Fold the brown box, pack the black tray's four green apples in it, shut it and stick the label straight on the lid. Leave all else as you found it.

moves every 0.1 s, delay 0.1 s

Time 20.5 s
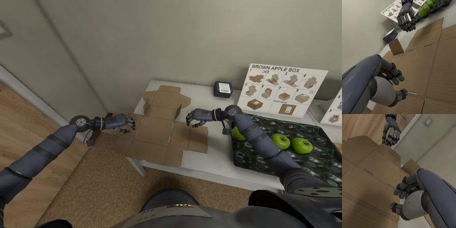C550 R530637341464593510410463524015t515532624i521562625m504562625r487563622l472565609e609610266 L441637333533593516416537460016t515469624i521438625m504438626r488437621l472435609e372594246

R517515461 L491515458e486482467
R514512470 L493512467
R508507483 L496507482
R502503495
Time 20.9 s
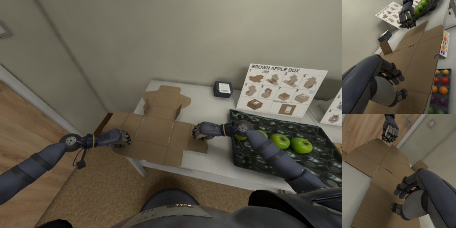C550 R536642328464593510410462524015t515532624i521562625m504562625r487563622l472565609e615606252 L438642319533593516416537460016t515469624i521438625m504438626r488437621l472435609e367588235

hold
hold
R498499509499502500500 L506499508499504503500
R497497520500504500500 L513497516499508506500
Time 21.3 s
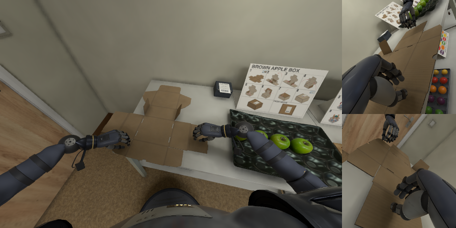C550 R536642329464593510411463525015t515532624i521562625m504562625r487563622l472565609e615607254 L439642320532594515415535462016t515469624i521438625m504438626r488437621l472435609e368589238

R495496531500506500500 L518496523498510509500
R494496537500508500500 L521496527497512512500
R493495539500509500500 L522495529498513512500
R493494539500510500500 L523494528498513512500
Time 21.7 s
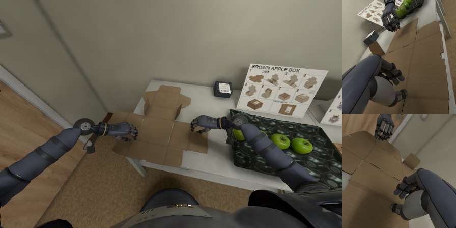C550 R533640344465593513414463535015t515532624i521562625m504562625r487563622l472565609e609610263 L447640331519598507405520478016t515469624i521438625m504438626r488437621l472435609e376595256

R494493539500510500500 L523494527498513512500
R493494539500509500500 L523495528498513512500
R488495538501508500500 L525498529498513511500
R483495536501507500500 L527503528498512510500
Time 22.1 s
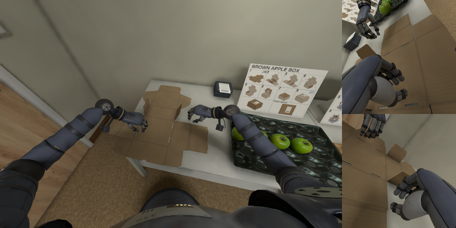C550 R529637362468593518419463546015t515532624i521562625m504562625r487563622l472565609e601613275 L457639343502600501400502497016t515469624i521438625m504438626r488437621l472435609e389596279

R477496531 L527515522499507507500
R472496525500502500500 L525526516500503503500
R474497518 L515526508
R478497513 L505519502
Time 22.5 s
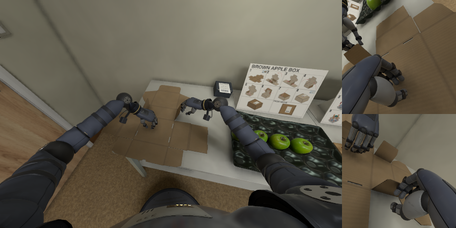C550 R518636374468593519421463550015t515532624i521562625m504562625r487563622l472565609e591614286 L467648350495600500400495505016t515469624i521438625m504438626r488437621l472435609e402598289

R478495509 L501510499
R474494507 Lm500498500
R469495508 Li500497501
R464497509 Li500495501m500497501
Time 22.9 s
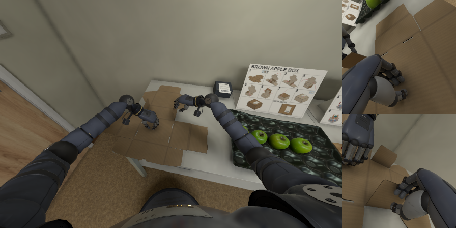C550 R507634378468593519421463550015t515532624i521562625m504562625r487563622l472565609e582614293 L468648351496600500400496505014t515469624i521441624m504439624r488437621l472435609e403598290

R464505509 Lt500499500i500495502m500497501
R467513508 Li500494502
R476521506i501501501 L498508500i500494502
R485525504 Li500493502
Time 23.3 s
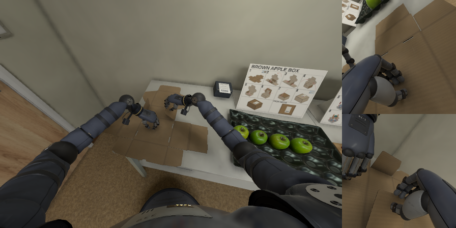C550 R493638381468593519421463550015t515532624i521562625m504562625r487563622l472565609e572615297 L468648351496600500400496505014t515468624i521441624m504438625r488437621l472435609e403598290

R494525502 Lm499498501
R500522501 Li500492502
R501514501t499499500
Li501491503m500497502
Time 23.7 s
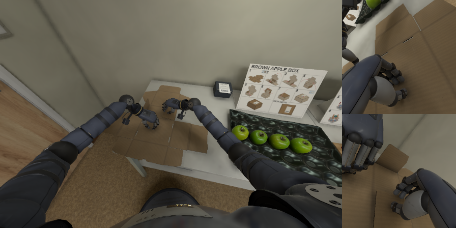C550 R491645382468593519422463549012t516535624i522562626m504562625r487563622l472565609e569616297 L468648351496600501400496505014t515468624i521440624m504438625r488437621l472435609e403598290

Rt499496501
Rt499495501 Li501490503
R500508501500500500500t499494501
Li500489502
Rt498493502
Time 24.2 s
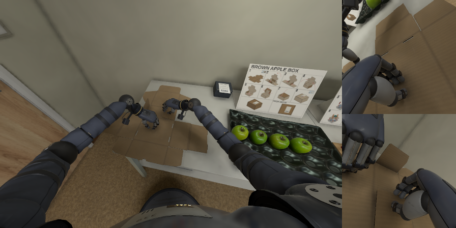C550 R492645381468593520422462549012t515535623i522562626m504562625r487563622l472565609e570616296 L468648352496600501400496505015t515468624i521440625m504438625r488437621l472435609e403598290

Rt498492502 Li500488502
Rt498491503
Rt498491503 Li501488502
Rt498490503
R500508502t499489502 Lm500498501
hold
Rt498489502 Li501489503
